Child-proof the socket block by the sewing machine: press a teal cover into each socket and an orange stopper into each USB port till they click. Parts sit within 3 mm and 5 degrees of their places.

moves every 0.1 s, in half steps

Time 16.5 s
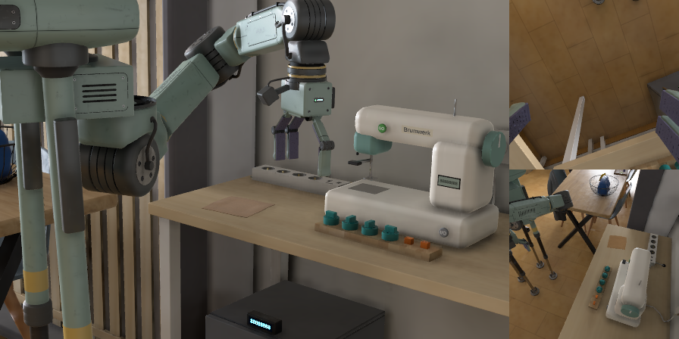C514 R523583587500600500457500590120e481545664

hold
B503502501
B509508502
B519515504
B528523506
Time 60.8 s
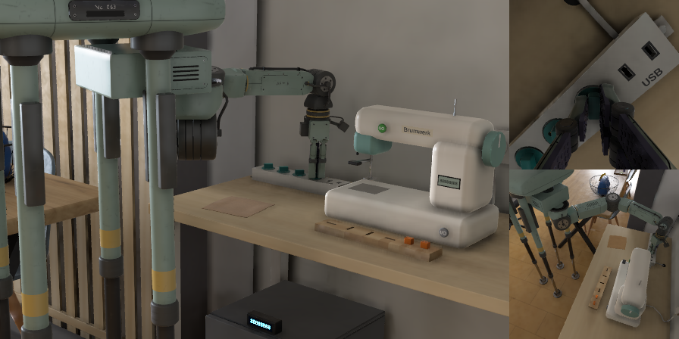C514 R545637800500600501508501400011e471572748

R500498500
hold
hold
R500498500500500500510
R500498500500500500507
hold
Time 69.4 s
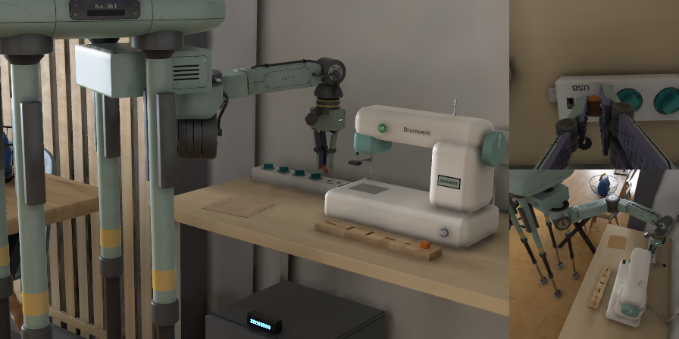C514 R551629791500600500425500566011e471574748

R525528520502494499500
R511526506
R504514500
R502506499
hold
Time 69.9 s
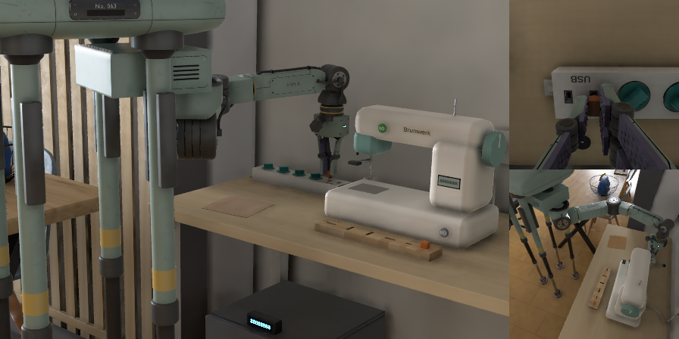C514 R553633792500600500424500565011e475577748

hold
R500502500
R501506497
R501510497
R500510500
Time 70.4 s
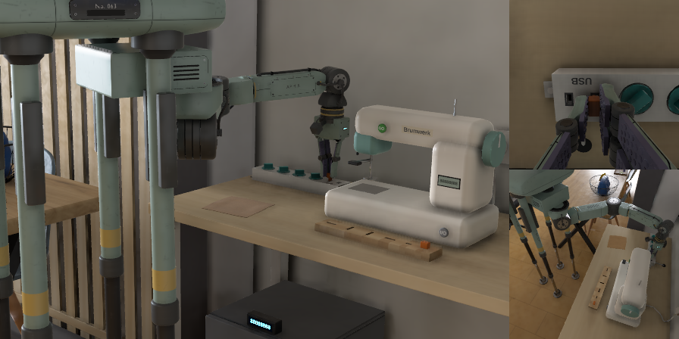C514 R554635792500600500424500565011e475578748

R498510501
R500510500
R500510500
R502510499
R500506500
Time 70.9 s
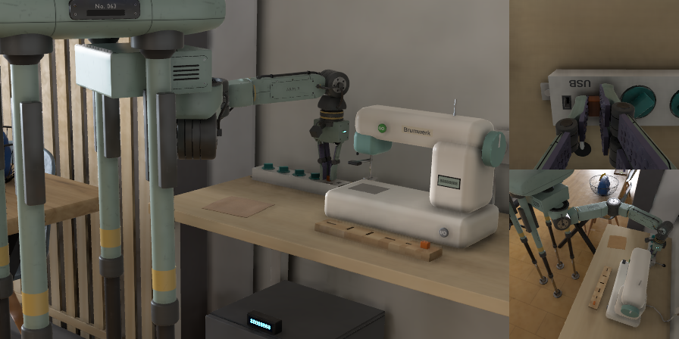C514 R553636792500600501424500565011e474579748

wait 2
R500512500
R500520500
R500528500
R500534500
R500528500
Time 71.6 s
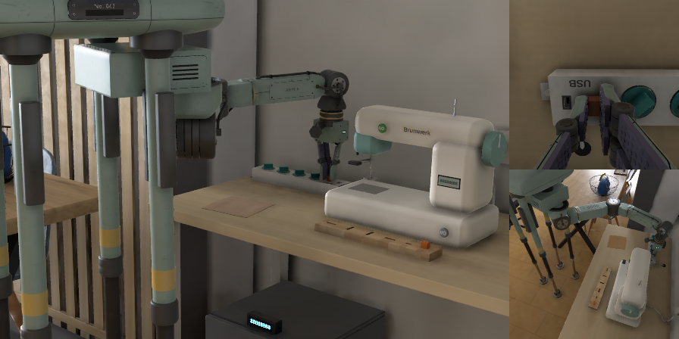C514 R553637792501600501424500565011e474580748

R500518500e500502500
R500506500e504494500
R500498500e504492500
R502496499
hold
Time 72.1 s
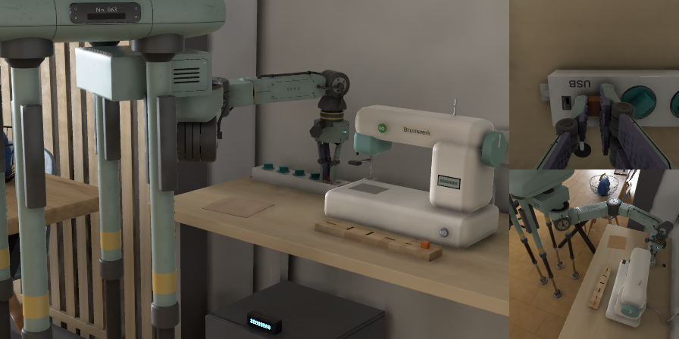C514 R553637792500600500424500565011e475579748

hold
hold
R500496500500500500510
R500496500500500500507
hold
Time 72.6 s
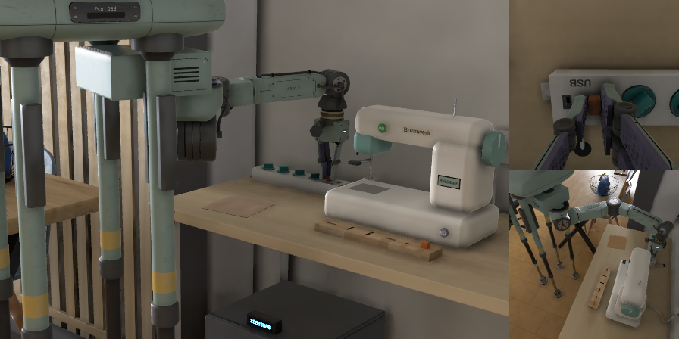C514 R554636792500600500424500565018e475578748

hold
R500492500500500500512
R500476500
R489462487
R469458469
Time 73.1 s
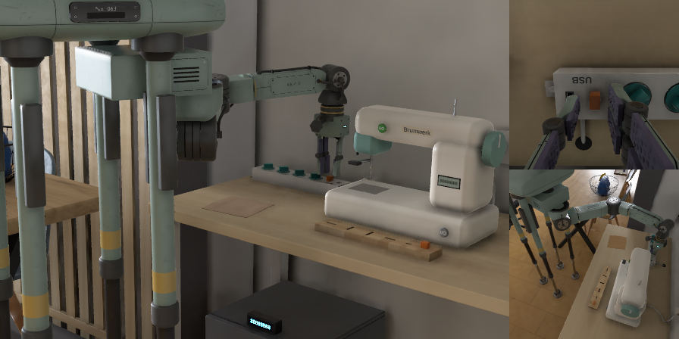C514 R553632791500600500424500565030e474576748

R448462445500506500500e422478499
R430476422500516500500e399486495
R420488402498526501500e388496488
R420498390498534501500e396502483
R428500382498540501500e408502479
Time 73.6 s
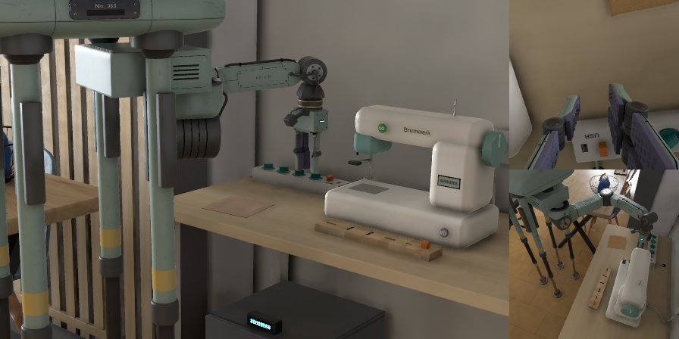C514 R536626770501600501436499577030e449573745

R436500377496542501500e420504478
R451502371496546501500e443504482
R470502365497550503500e468502489
R494502365499552503500e498506501
R518502366498554501500e535504512
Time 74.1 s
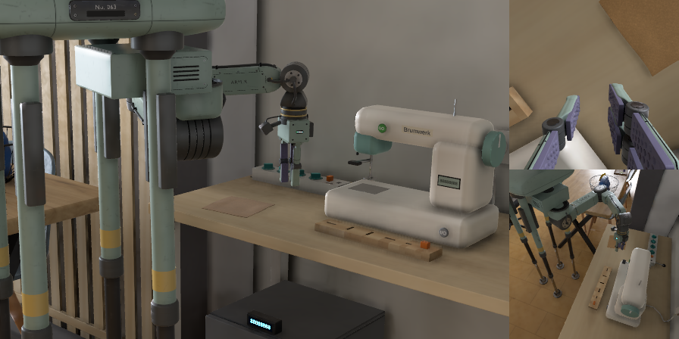C514 R526626736501600502473498596030e436574742

R541502370496554501500e567498523
R562502374496554501500e605492527
R578500387498552501500e630490524
R591500393498554501500e648492517
R600500400498552501500e657496505
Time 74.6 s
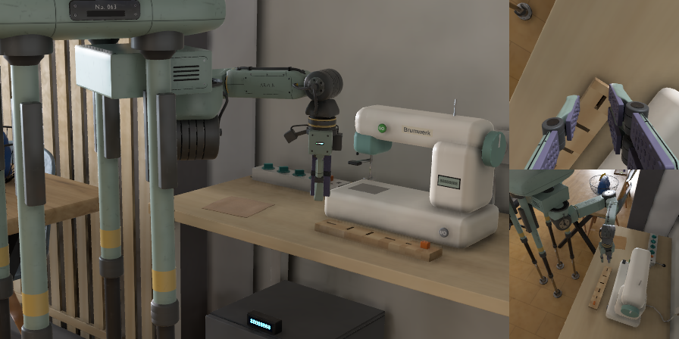C514 R542626705500600501521499598030e464572747

R607500406498550501500e658498491
R608500414499546498500e646500479
R611500417499542498500e641500466
R611502422499538498500e634498453
R609506427499532498500e621502448
